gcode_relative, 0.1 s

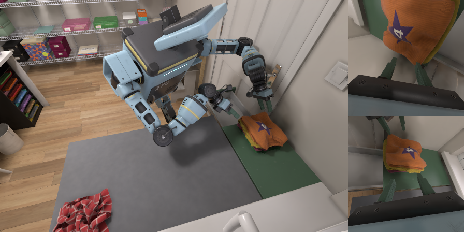R 486 132 928, 62 45 -64, 78 -38 49, 57. L 582 326 912, 59 3 -81, -74 43 -52, 50. Base. Camera 719 -510 1553, -51 46 -73, 67 74 0

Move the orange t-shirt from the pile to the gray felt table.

T1 G91 G1 X-2.6 Y12.4 Z-1.3 A1.3 B1.7 C-1.2 S52.3
T2 G91 G1 X-5.4 Y3.1 Z-1.4 A-0.4 B-1.1 C0.2 S46.6
